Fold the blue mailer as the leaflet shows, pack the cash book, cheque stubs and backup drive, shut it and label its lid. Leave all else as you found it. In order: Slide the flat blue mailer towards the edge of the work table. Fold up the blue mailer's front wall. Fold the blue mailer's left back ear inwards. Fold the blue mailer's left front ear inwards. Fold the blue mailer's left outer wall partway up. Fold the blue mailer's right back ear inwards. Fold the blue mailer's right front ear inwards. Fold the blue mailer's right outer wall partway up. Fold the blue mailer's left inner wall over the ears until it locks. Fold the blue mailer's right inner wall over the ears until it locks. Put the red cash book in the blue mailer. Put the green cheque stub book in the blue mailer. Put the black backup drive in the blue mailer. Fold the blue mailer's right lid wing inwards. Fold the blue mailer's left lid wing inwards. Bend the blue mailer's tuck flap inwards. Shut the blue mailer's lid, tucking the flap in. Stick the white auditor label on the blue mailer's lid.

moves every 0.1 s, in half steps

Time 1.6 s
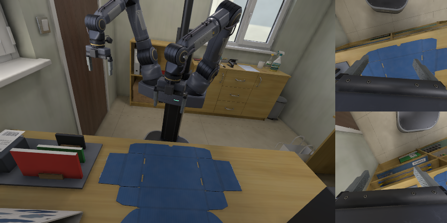C532 R419578458500600500596500471110e445485524 L512588400500600500596500471110e563493447

R502498502 L502498502
R502504502 L502504502
R502518502e500518498 L502518502e500520498
R502536502e500536498 L502536502e500538498
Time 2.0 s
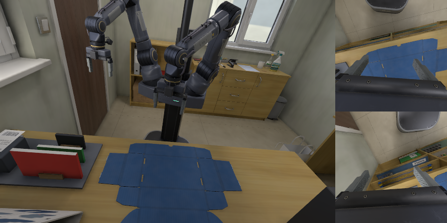C532 R419581458500600500596500471110e444486524 L512591400500600500596500471110e563494447

R502544502e500546500 L502544502e500546500
R500540502e500544500 L502540500e500544500
R500528502e500536502 L502530502e500536502
R502512500e500520500 Le500518502
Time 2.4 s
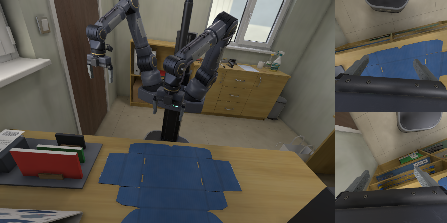C532 R419589458500600500596500471110e445495524 L512599400500600500596500471110e563503447

L500502502
hold
hold
hold
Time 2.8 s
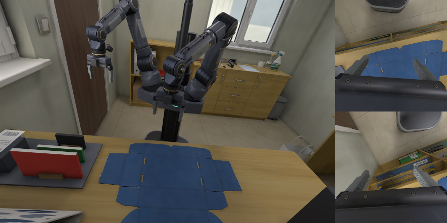C532 R419589458500600500596500471110e445496524 L512599400500600500596500471110e563504447

L502478502
L502458502
L502452502
L502462502
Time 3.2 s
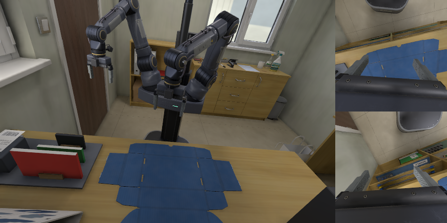C532 R419589458500600500596500471110e444496524 L512591400500600500596500471110e565503449

L500476502
hold
L502500502
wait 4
L504498504
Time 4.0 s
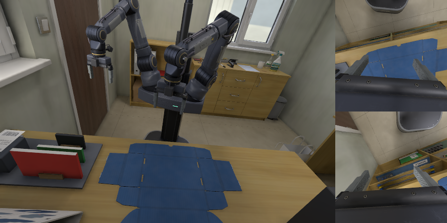C532 R419589458500600500596500471110e444496524 L512590400500600500596500471110e565502450

hold
L502498502
hold
hold
B501501504
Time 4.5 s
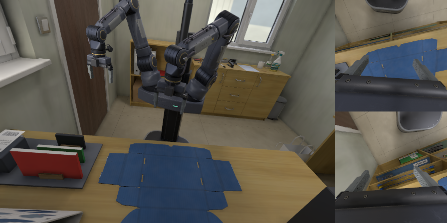C532 R419589458500600500596500471110e444496524 L512590400500600500596500471110e566502450

B502502517
B504504535
B506507551
L504500500 B508508560
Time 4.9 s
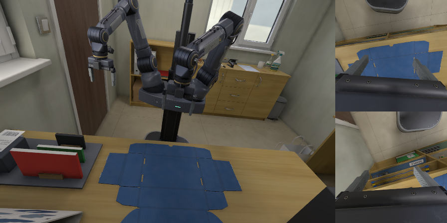C532 R427589446500600500598500480110e446496514 L525589398500600500598500480110e573502452

B508509565
B507508560
B506507553
B505505538
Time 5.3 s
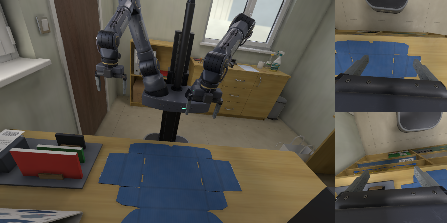C532 R445589425500600500600500498110e451496496 L550590395500600500600500498110e588502458

B503503521
hold
hold
hold
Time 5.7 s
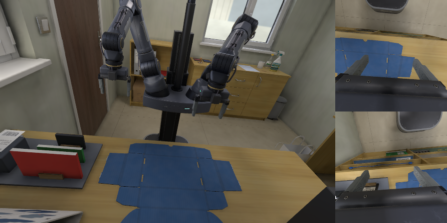C532 R449589422500600500600500502110e453496492 L555590395500600500600500502110e590502459

hold
R504500496500500500460 L504500498500500500460
R509502471496500500460 L516506476496500500460
R516504442492500501460 L529516451490500501460
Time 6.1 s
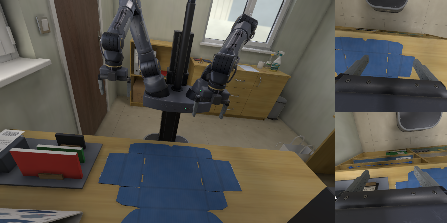C532 R449589419500600499600500502110e453496490 L556590393500600499600500502110e590503458

R523508411490500501500 L543524425486500499500
R527510391488500499500 L553528408484500500460
R530512380486500499460 L556530400482500500460
R532512382486500499460 L557528402482500500460
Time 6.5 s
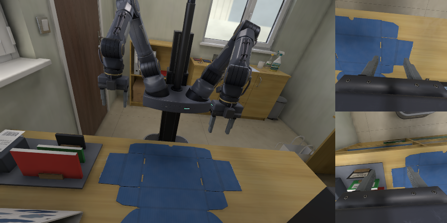C532 R455592396500600491600500502070e454500473 L566596374500599488600500502055e591509449

R531510384486500499460 L557526402482500500460
R531510382486500499460 L558530400482500500460
R531510382486500499460 L553536402482500500500
R531510382486500499463 L547542407484500500500
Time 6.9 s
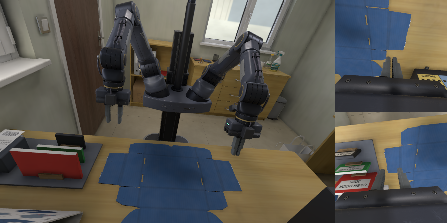C532 R461594370501598482600500502023e457508454 L578603352500597476600500502000e593519438

R531510382484500502500 L530562421488500499500
R531514382484500502500 L516582434
R525532391488500499500 L503576451
R519558406490500499500 L501554468
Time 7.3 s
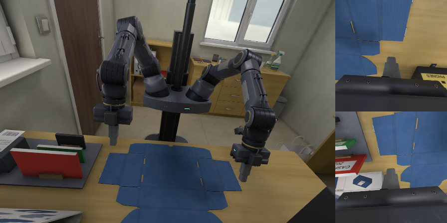C532 R467599345501596473600500502000e463521437 L583619337501596471600500502000e592535427

R509584429 L499528486
R503598449
R499586466
R500564476
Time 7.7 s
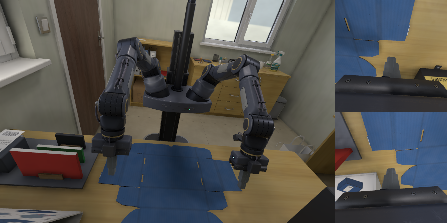C532 R469618333501596471600500502000e466538425 L583623335501596471600500502000e592539425

R499530490 L500498502
hold
R498498502
hold
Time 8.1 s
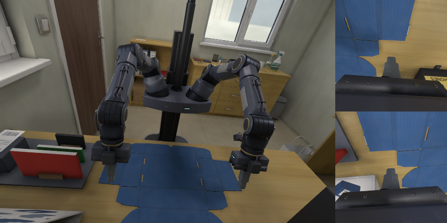C532 R468622331501596471600500502000e466541423 L583622335501596471600500502000e592539425

hold
hold
hold
R502496504
R503496506 L498496502
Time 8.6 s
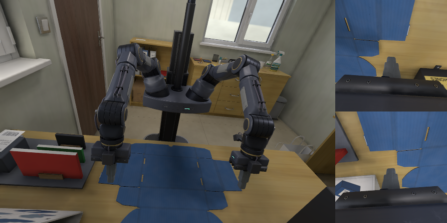C532 R469622331501596471600500502000e466541423 L583622335501596471600500502000e592539425

hold
hold
R500498502
hold
R502508502 L502508504502500502500
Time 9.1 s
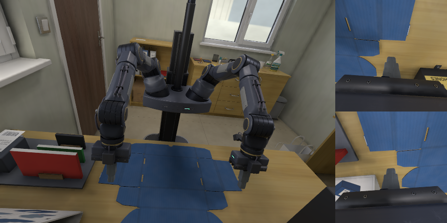C532 R469622331501596471600500502000e466541423 L582622335501596471600500502000e592539425

R502524502 L504524504508500501500
R502542502 L504544504512500501500
R502556504 L502558502512500499500
R502554504 L502554502
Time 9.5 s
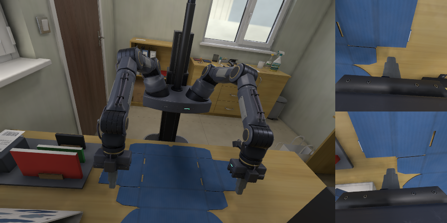C532 R469632331501596471600500502000e466545422 L583633335501598479600500502000e591547422

R500540502 L500540504502500500500
R500526502 L500526504
R500516502 L500518502
R500510502 L500512502
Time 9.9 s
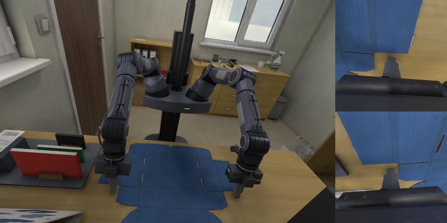C532 R469638331501596471600500502000e467549420 L583638335500598479600500502000e591552420

R500504502
hold
hold
R507502511 L499504512
R514500523 L500502522
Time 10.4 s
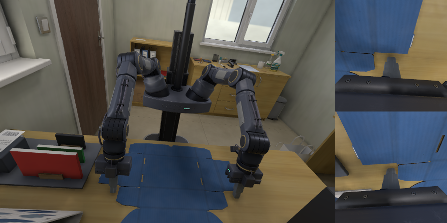C532 R469638331500595470600500501000e467549420 L583638335500598479600500502000e591551420

R520500536 L506502536
R520500542502498500500 L510502543
R521500550 L517502553
R521500554 L522502556
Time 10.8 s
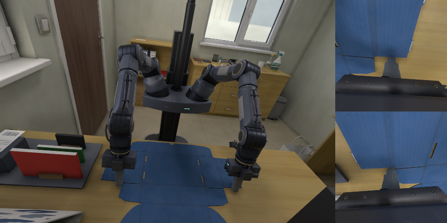C532 R473638338501596471600500502000e467540424 L584638341500598478600500502000e594542424

R522500556500500500500 L522502558502498500500
R522500556 L522502560
R522500556 L522502558
R522500556 L522502558
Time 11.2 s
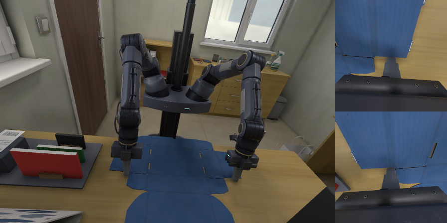C532 R477638350501595470600500502000e469531428 L589638354500598478600500502000e598533429

R522500556 L522502560
R521500554 L522502558
R521500554 L522502558
R519500554 L522502556
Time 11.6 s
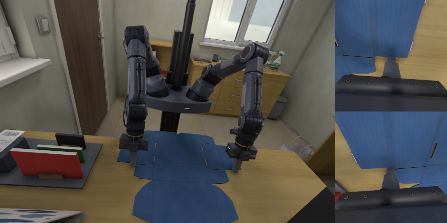C532 R482638362500595470600500502000e472524432 L593638365500598478600500502000e601526434

R516500543 L516502545
R509498527 L511502529
R501490506 L511494509
R493480493 L512482497
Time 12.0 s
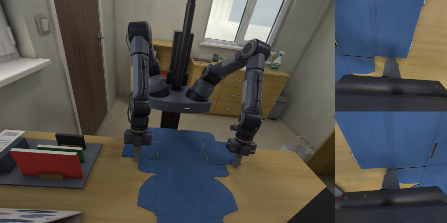C532 R484637368501596471600500502000e473521435 L596638371500598479600500502000e603523437

R495466488 L507466489
R499458492502504498540 L496454498
R509462491517528484540 L467440529
R519476486533554469540 L436438565500498502500
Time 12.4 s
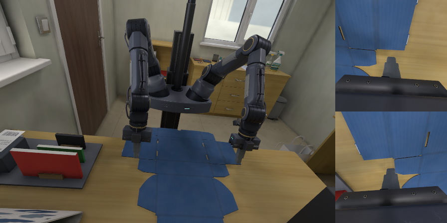C532 R484630365503597475600496494000e471519436 L594629372500598479600500502000e603518442

R524482483540564462540 L418450583501490510500
R528482483540564462540 L412470585502478520500
R530478481540568460540 L404486590501468530500
R528478481540566462540 L402498588502462536500
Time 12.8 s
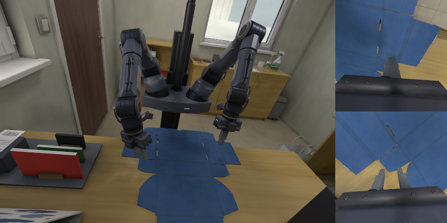C532 R490626361525597499579478443038e467529429 L576621391490597479598513517000e598506454

R530476481540564462540 L400502588502458538500
R532476479540566460540 L398502589500458540500
R534478475538566462540 L402502588500458540500
R539480470538564462529 L402500588502458540500
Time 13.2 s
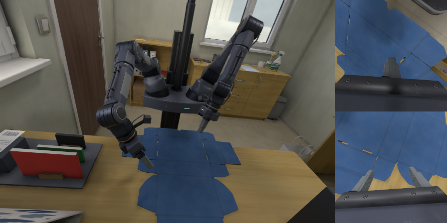C532 R497621355554584507535484408095e464541424 L554622409470591473580540545000e597502460

R554490460533556467500 L402500586502458540500
R566502455526542475500 L406504582500460538500
R566512461515524484500 L407520580501464534500e450528445
R552514473504508496500 L416536569501472528500e424548419
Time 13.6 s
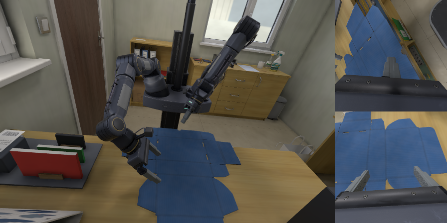C532 R509621347570571502503500400110e466553419 L533624427456582462549557566000e590504455

R529508485 L438552546500484518500e421566411
L462558524e436572422
R500500502 L481540510e465548453
Le493516487
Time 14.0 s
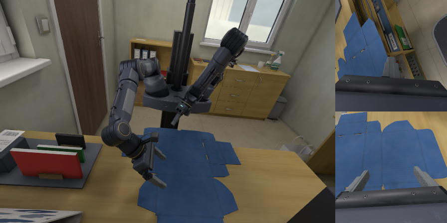C532 R513622344570571502502500400110e469556418 L524635434453578459540560569000e576517440

hold
hold
R500498502
hold
L500500500
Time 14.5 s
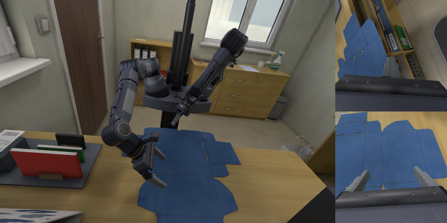C532 R513622344570571502502500400110e469555418 L524635434453578459540560569000e576517440

L500500498
hold
hold
hold
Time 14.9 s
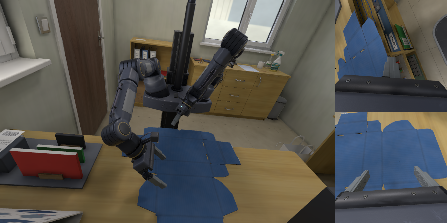C532 R513622344570571502502500400110e469555418 L524635433453578459540560569000e576517440

R500512502
R500528502 L500502502500498500500
R500542502 L500516500
R500546500 L500532496
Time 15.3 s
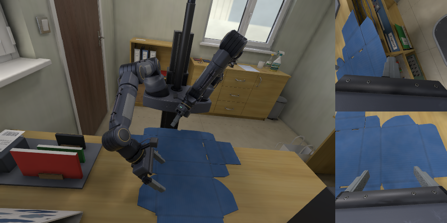C532 R513629344570571502502500400110e469559417 L524637433453578459539560569000e575519438

R500542500 L499542494
R500534502 L499546490
R500524502 L502526480
R500518502 L501504470
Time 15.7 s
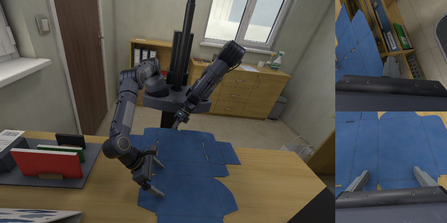C532 R513636344571571502502500400110e470565416 L524644429453578459539560570000e574528431

R500508504 L501478474
L500460478
L498450484
L499446486
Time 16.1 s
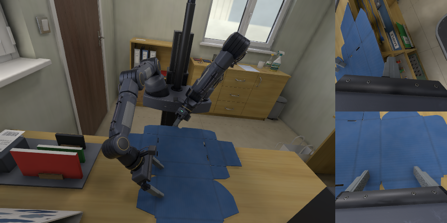C532 R512636344571571502502500400109e470566416 L524637427453578459539560570000e578520437

L499446486
L498444484
L499422472
L500402458
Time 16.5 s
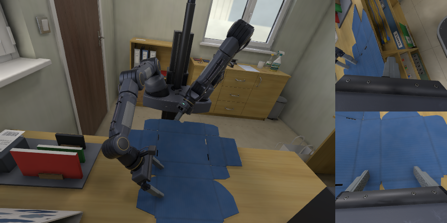C532 R512636344571571502502500400109e470566416 L524622423453578459540560570000e584508449

L500394444
L498398436
L499404428
L500412422
